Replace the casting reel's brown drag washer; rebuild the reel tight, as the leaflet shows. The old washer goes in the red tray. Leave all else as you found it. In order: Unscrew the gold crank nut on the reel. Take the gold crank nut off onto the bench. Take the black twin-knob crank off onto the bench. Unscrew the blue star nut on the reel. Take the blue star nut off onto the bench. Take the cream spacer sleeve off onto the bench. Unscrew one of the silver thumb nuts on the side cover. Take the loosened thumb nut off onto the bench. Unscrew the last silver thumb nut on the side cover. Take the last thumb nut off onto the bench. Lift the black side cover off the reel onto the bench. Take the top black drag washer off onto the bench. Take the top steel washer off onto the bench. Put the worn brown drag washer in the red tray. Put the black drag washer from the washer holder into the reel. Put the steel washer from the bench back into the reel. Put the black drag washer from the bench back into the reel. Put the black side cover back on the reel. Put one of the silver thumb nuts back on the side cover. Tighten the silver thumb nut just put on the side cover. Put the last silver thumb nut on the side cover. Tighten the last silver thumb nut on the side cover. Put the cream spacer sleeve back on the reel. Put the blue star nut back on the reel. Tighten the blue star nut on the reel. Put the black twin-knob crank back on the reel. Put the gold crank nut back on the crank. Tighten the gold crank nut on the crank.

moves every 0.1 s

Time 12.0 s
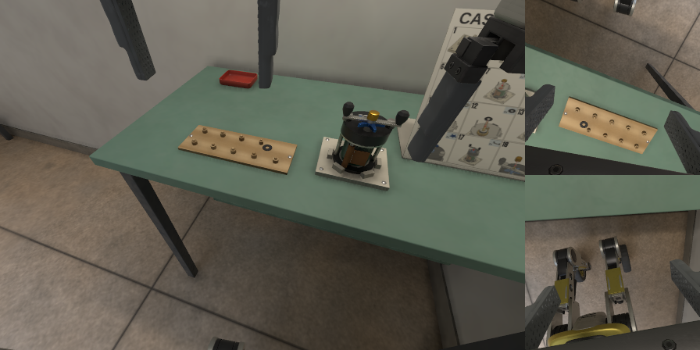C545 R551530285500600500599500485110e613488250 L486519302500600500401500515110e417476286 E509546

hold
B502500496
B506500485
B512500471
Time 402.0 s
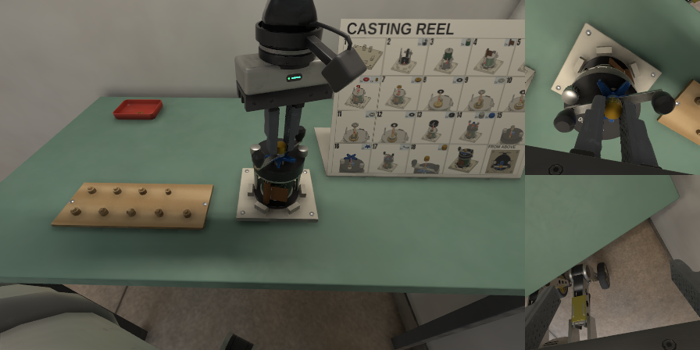C544 R617531278500600500593500463110e624504211 L507550315500600500402500480016e435488312 E522545

L500501500500558500500
L500501500500558500500
L500501500499558500500e500512506
L500501500500558500500
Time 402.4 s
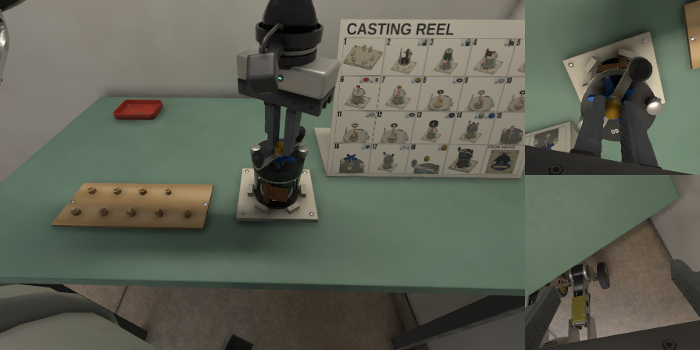C544 R617531278500600500593500463110e624504212 L507550315500600500422500562016e435494315 E522545

L500501500500558500500
L500501500500558500500e501511505
L500501500500558500500
L499501500500558500500e501510504
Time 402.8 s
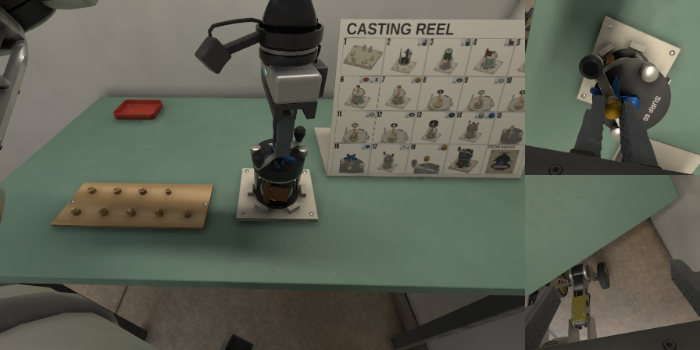C544 R617531278500600500593500463110e624504212 L507550315500600500498500600016e435499318 E522545

L499501500500558500500
L499501500500558500500e501508503
L499501500500559500500
L499501500500559500500
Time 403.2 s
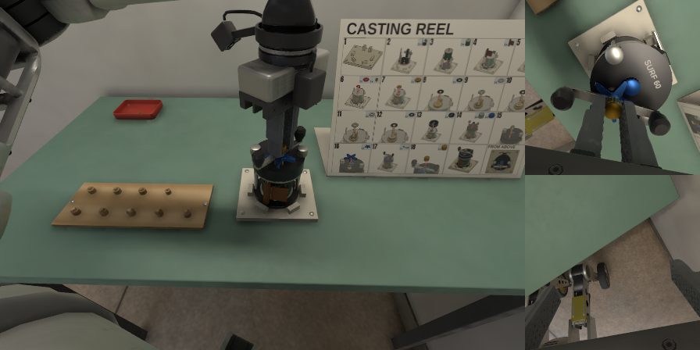C544 R617531278500600500593500463110e624504212 L507550315500600500576500565016e435503319 E522545

L499501500500558500500
L499501500500558500500e502506502
L499501501501558500500
L499501501501558500500
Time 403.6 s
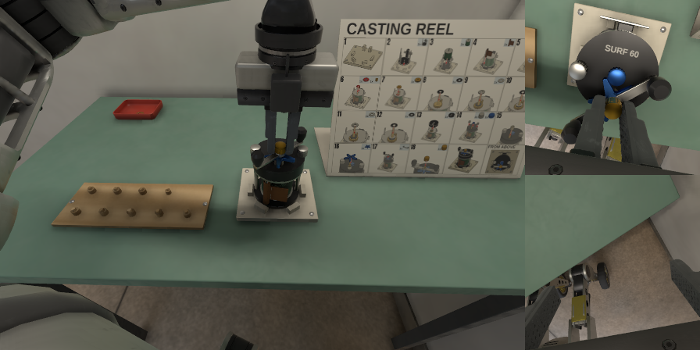C544 R616531278500600500593500463110e624504212 L507550315500600500599500483016e436507321 E522545

L499501501500558500500
L500501501500558500500e502507502
L500501501500558500500
L500501501500554500510
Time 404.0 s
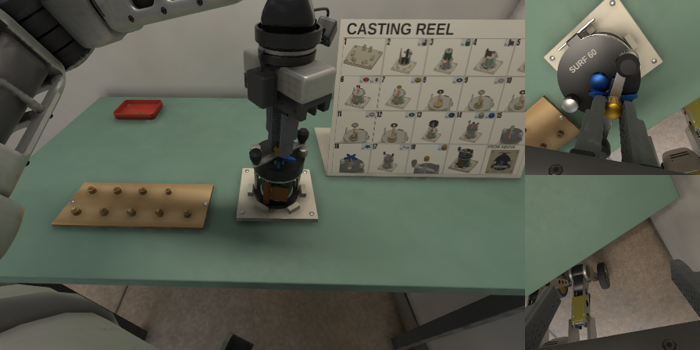C544 R617531278500600500593500463110e624504212 L507550315500600500559500419016e437511322 E522545

L500501501500534500500
L500501500500512500500
L500499499500502500500
L500499500500497500500
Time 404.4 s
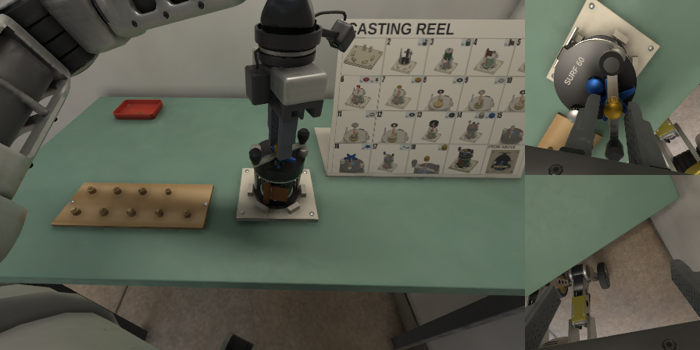C544 R617531278500600500593500463110e624504212 L507550315500600500533500405026e437512322 E522545

L500500500500477500500e499495499
L501500500500457500500
L501500500500448500500e498492498
L500500500500446500500
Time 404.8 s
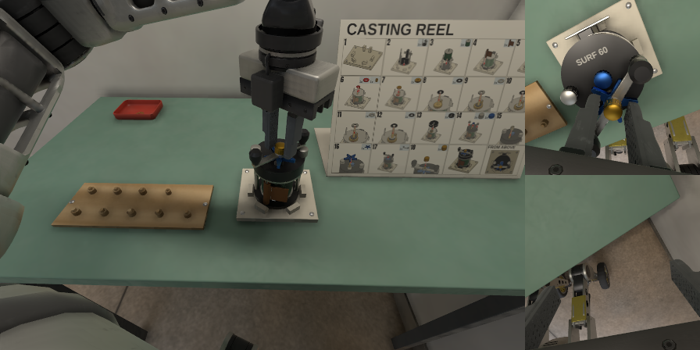C544 R617531278500600500593500463110e624504211 L507550315500600500582500443026e437510322 E522545

L500500500500446500500e498491497
L500500499500446500500
L500499500500446500500
L500500500500446500500e499490497
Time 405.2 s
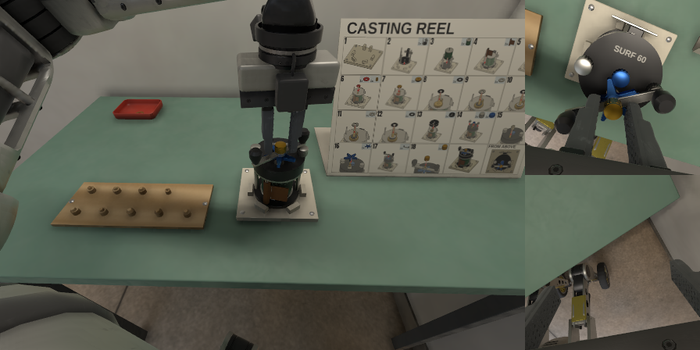C544 R617531278500600500593500463110e624504212 L507550315500600500598500521026e436506321 E522545

L500500500500446500500
L501500500500446500500
L500500500500446500500e499491497
L500500500500446500500
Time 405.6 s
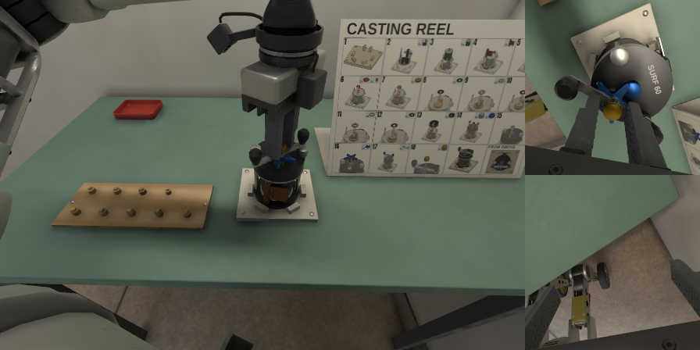C544 R616531278500600500593500463110e624504211 L507550315500600500552500586026e436503319 E522545

L500500500500446500500
L500500501500446500500e499490496
L500500501500446500500
L500500500500446500500e500489495
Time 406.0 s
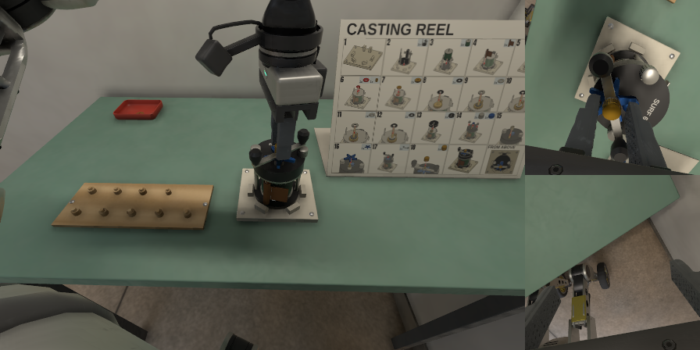C544 R617531278500600500593500463110e624504212 L507550315500600500473500596026e435499318 E522545

L500500500500446500500
L500499500500446500500
L500500500500446500500e500489495
L500500500500446500500
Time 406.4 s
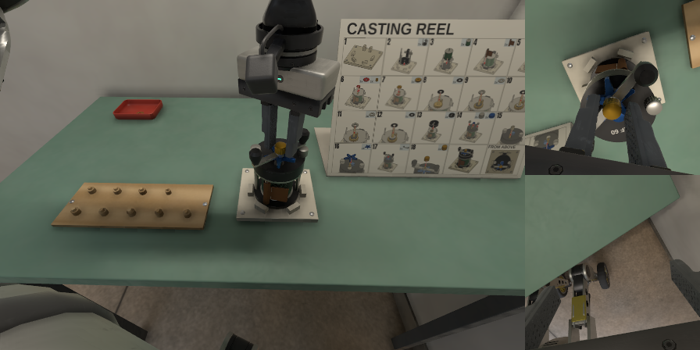C544 R617531278500600500593500463110e624504212 L507550315500600500411500546026e435494316 E522545

L500500500500447500500e500487493
L500500500500447499500
L499500500500446500500
L499500500500446500500e501488493
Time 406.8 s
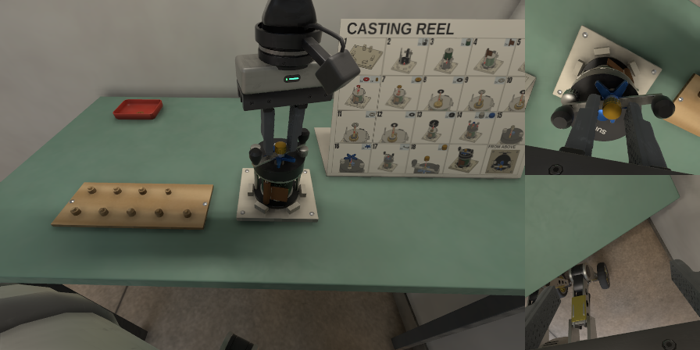C544 R617531278500600500593500463110e624504212 L507550315500600500406500467026e435489313 E522545

L500500500500446500500
L500500500500450500500
L500500500500469500500
L500500500500489500500
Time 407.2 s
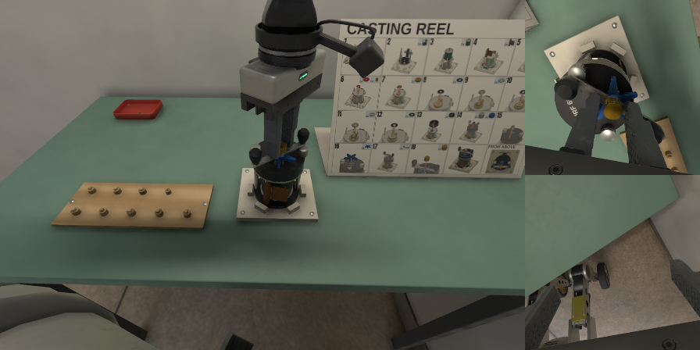C544 R616531278500600500593500463110e624504212 L507550315500600500440500420026e436485310 E522545

hold
hold
L500500500500500500474
hold
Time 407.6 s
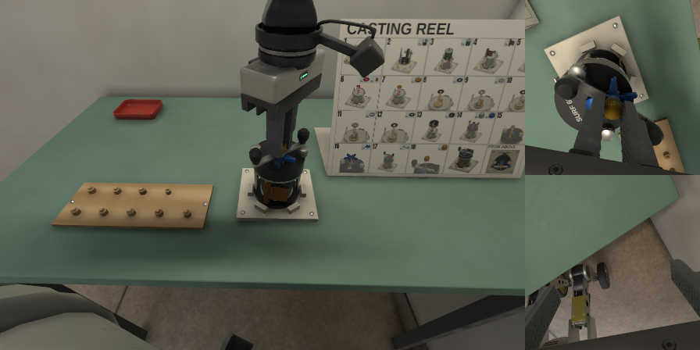C544 R617531278500600500593500463110e624504212 L507550315500600500440500420017e436485310 E522545

hold
hold
L500500500500504500500
L500500500500524500500e499503502
L500500500500546500500
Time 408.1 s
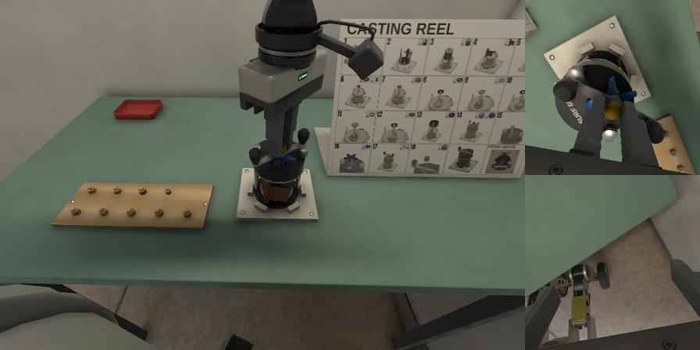C544 R617531278500600500593500463110e624504212 L507550315500600500429500430017e436485311 E522545

L500500500500555500500
L500500500500557500500e499512507
L500500500500557500500
L500500500500557500500
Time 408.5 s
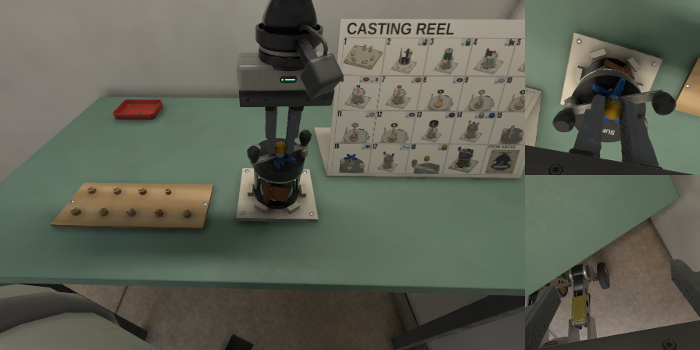C544 R617531278500600500593500463110e624504212 L507550315500600500400500497017e435491314 E522545

L500500500500557500500e500511506
L500500500500557500500
L500500500500557500500
L500500500500557500500e501509504
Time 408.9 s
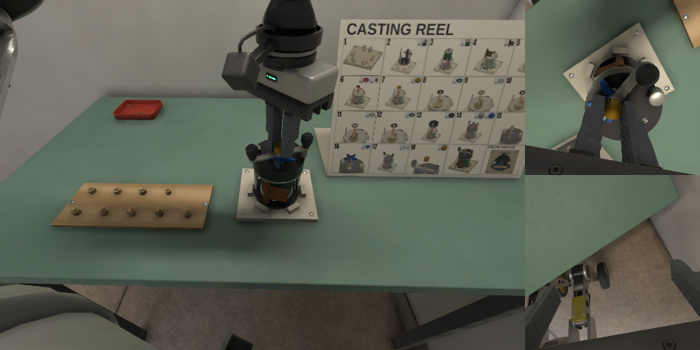C544 R617531278500600500593500463110e624504212 L507550315500600500440500580017e435497317 E522545

L500500500500557500500
L500500500500557500500
L499500500500557500500e501508503
L499500500500557500500
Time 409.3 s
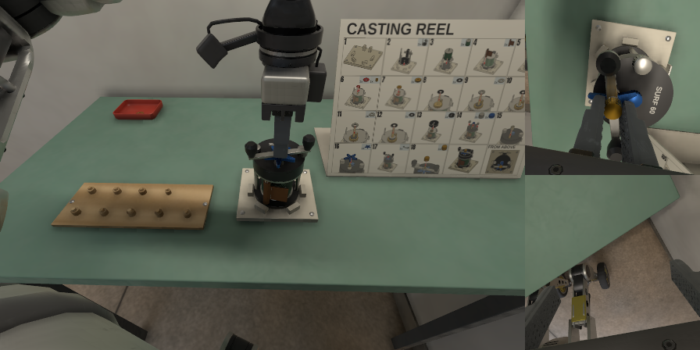C544 R617531278500600500593500463110e624504212 L507550315500600500522500598017e435500318 E522545

L499500500500558500500
L500500500500558501500
L500500500501557500500e502508503
L499500500500557500500
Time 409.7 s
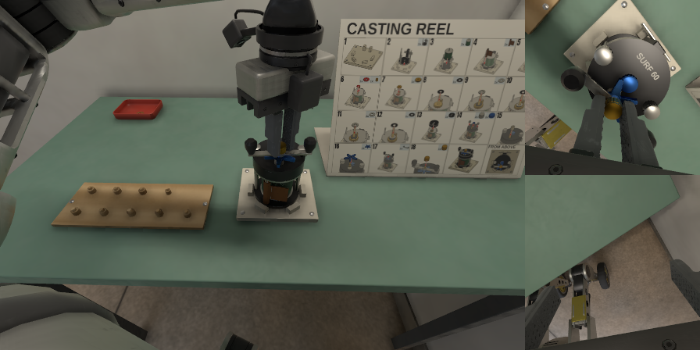C544 R617531278500600500593500463110e624504212 L507550315500600500583500556017e436505320 E522545

L499500500500557500500e501507502
L500500500500553500500
L500500500500534500500
hold
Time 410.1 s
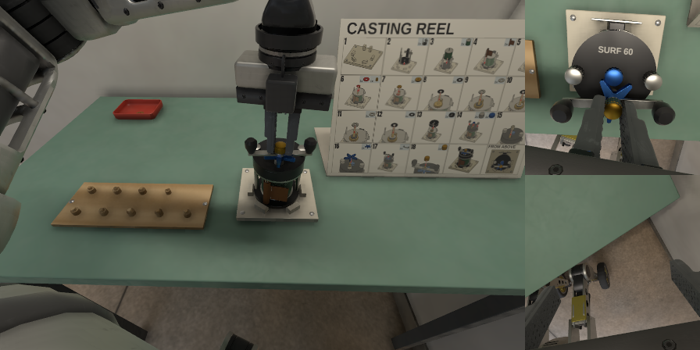C544 R617531278500600500593500463110e624504212 L507550314500600500597500478017e436508321 E522545

L500500500500502500500
hold
L500500500500501500500
L500500500500509500500
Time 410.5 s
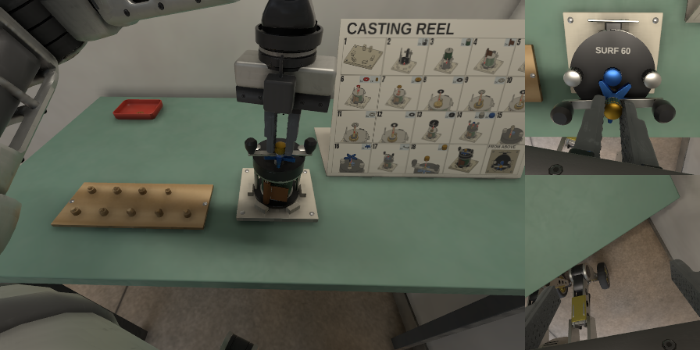C544 R617531278500600500593500463110e624504212 L507550314500600500596500474017e436508321 E522545

L500499501500516500500
L500499501500512500500
hold
L500500500
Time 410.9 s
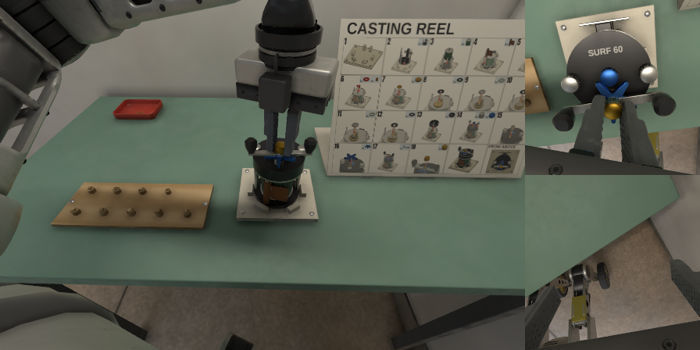C544 R617531278500600500593500463110e624504212 L507550315500600500592500460017e437509321 E522545

hold
L500500500500503500500
L500499500500517500500e500499500
L500499500500531500500
